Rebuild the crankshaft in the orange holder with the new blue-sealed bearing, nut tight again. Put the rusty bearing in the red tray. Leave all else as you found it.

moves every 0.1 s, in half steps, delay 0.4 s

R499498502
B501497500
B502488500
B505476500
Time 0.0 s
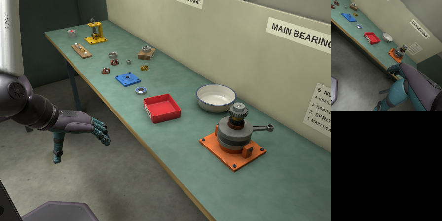C536 R447618373500600500575500566096t515488623i521606624m504606625r487607622l472604602e414506413

R504502495 B507464500
B510454500
B511445500
B512439500
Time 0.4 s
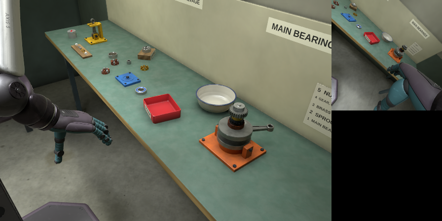C536 R449617372500600500575500566096t515488623i521606624m504606625r487607622l472604602e415506412

B513436500
B513435500
B513435500
B512438500
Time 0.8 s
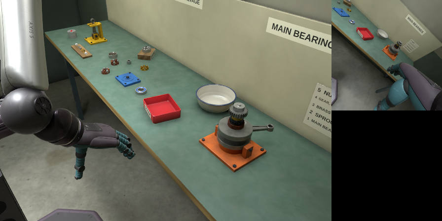C536 R466618359500600500575500566096t515488623i521606624m504606625r487607622l472604602e430506401

B512444500
B510452500
B508461500
B505472500
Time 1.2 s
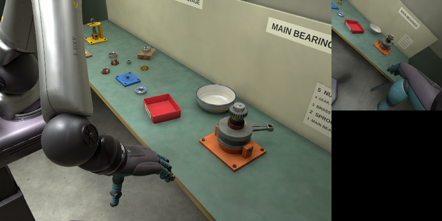C536 R489618341500600500575500566096t515488623i521606624m504606625r487607622l472604602e453506384

B503484500
hold
hold
hold
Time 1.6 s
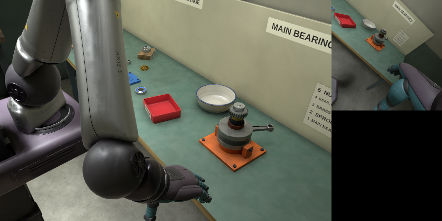C536 R505618329500600500575500566096t515488623i521606624m504606625r487607622l472604602e470506371

hold
hold
hold
hold
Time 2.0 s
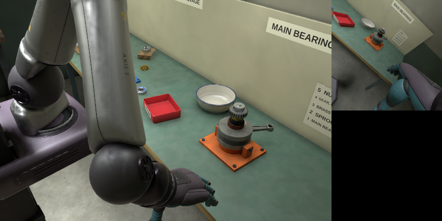C536 R506618328500600500575500566096t515488623i521606624m504606625r487607622l472604602e473506369

hold
hold
Ri501500500r500495501
Rm501500500r500472499l501485506
Ri502500500m502500500r501440477l505454502
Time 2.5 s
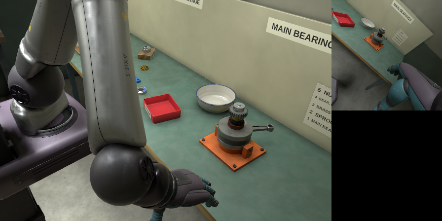C536 R506618328500600500575500566096t515488623i521606624m504606625r487607622l472604602e473506368

Rr502442452l507437477
Rr505467448l506454454
Rr502493468l504483460
Rl501499481
Rr500500497l500501494
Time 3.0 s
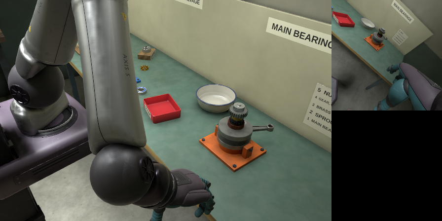C536 R506618328500600500575500566096t515488623i523605624m505606625r485558610l473571608e473506368

R502500510500502500500t500509501i500488501m500491500l501500496
R513500528500506500500t500512501i500485501m500488500
R527500555500512500500t500513501i501487500m500488500
R542500588500520500500t500512500i501489500m500488500
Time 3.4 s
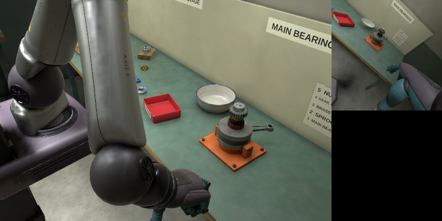C536 R506618328500600500575500566096t515488623i523606624m506606625r490540567l478539563e473506368

R553500610500526500500t500513500i500488500m500488500
R558498622500528500500t500512500i500488500m500488500
R560498626500528500500t500511500i500495500m501489500
R561498624500530500500t500504500i500496500m501495500
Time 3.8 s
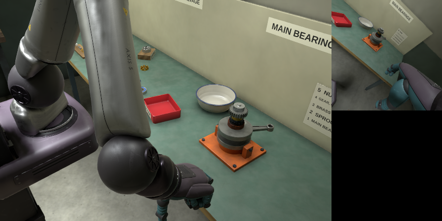C536 R509618333500600500578500563076t515501624i524590625m506594625r490540566l479539560e472505371

R561500624498530499500t500503500m500496500
R561500624500530497500
R560500626500528497500t501514498i499492499m500492498r500501498l500500498
R561498624501528498500t500503500i500498500m500498500r500501500l500500499
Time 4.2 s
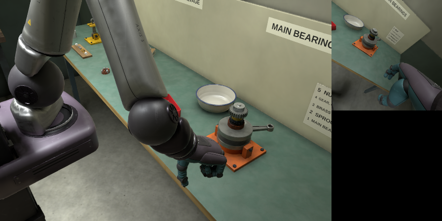C536 R519618353499600500587501550048t515515624i524578625m506579625r490540566l479539560e466500382

R561498624500528500500t500498500i500502500m500501500
R561498624500530500500r500500501l500500501
R561500622500530500500
R558500616501528498500t500499500
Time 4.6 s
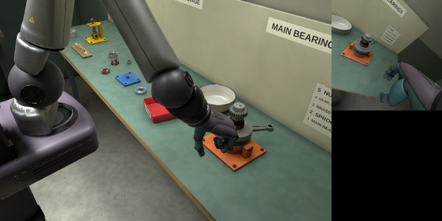C536 R529618372500600500593500536040t515519624i523574625m506575625r490540566l479539560e461498391

R556500612501526498500
R556498609501526498500
R557498611500526500500
R558498616498528499500
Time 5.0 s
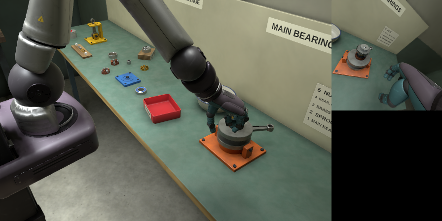C536 R541618395499600500598501517043t515517624i523576625m506576625r490541566l479539560e459499400

R558496619500528497500
R550494607500526497500e463624666
R537494584501522498500e468616629
R524498553e478588585
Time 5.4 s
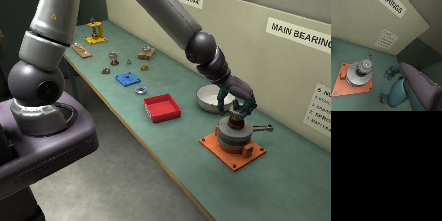C536 R550619414499600500600501503044t515517624i523576625m506576625r490540566l479539560e460505418

R513498526e488554547
hold
hold
R500500497
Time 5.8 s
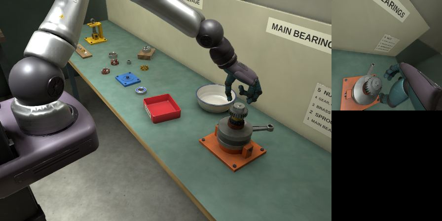C536 R558618430500600499599500490044t515517624i523576625m506576625r490540566l479539560e455524447

hold
hold
hold
hold
R498498496
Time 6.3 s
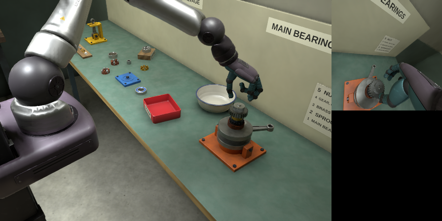C536 R560618434500600500599500487044t515517624i523576625m506576625r490540566l479539560e453531453

hold
hold
R498500496
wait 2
R500498497
R500504497
R497522497
R495538496
R497546497
R497542497
